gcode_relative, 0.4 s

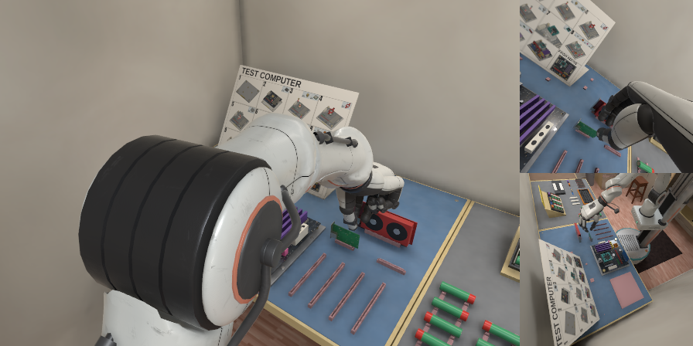R 692 300 98, 9 3 -100, 97 24 9, 14, tips 21 49 177, 34 84 178, 9 84 178, -14 57 94, -30 56 84. Base. Camera 136 -100 667, 49 67 -56, 79 -61 -4

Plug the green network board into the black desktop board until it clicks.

G91 G1 X-4.5 Y16.2 Z-15.4 A-0.1 B0.1 C0.5 S13.9
